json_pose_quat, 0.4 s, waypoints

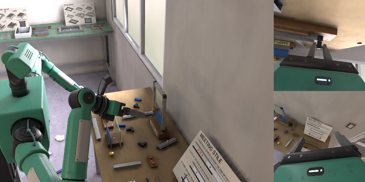R 471 -367 635, 83 17 -54, 41 -84 36, 110. L 486 624 67, 76 2 -66, -2 100 1, 25. Base. Camera 259 -1249 1253, 22 84 -50, 97 -26 -1
{"right": {"position": [0.471, -0.367, 0.635], "rotation": [0.057, 0.831, 0.278, 0.479], "gripper": 0.110}, "left": {"position": [0.486, 0.624, 0.067], "rotation": [0.415, -0.006, 0.910, 0.007], "gripper": 0.025}, "base": [0.000, 0.000, 0.000]}

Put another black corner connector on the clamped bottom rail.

{"right": {"position": [0.471, -0.367, 0.636]}, "left": {"position": [0.454, 0.620, 0.117], "rotation": [0.409, -0.033, 0.912, -0.006]}}
